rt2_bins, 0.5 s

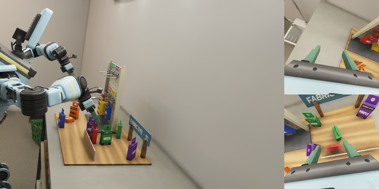R 491 -380 980, 56 -7 -83, -12 -99 -1, 72. L 515 214 1069, 57 3 -82, 5 -100 0, 72. Base. Camera -9 -1672 1420, 49 85 -19, 87 -46 17

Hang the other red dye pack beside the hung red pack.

0 127 129 124 128 126 128 88 128 128 128 128 128 128 88 128 128 128
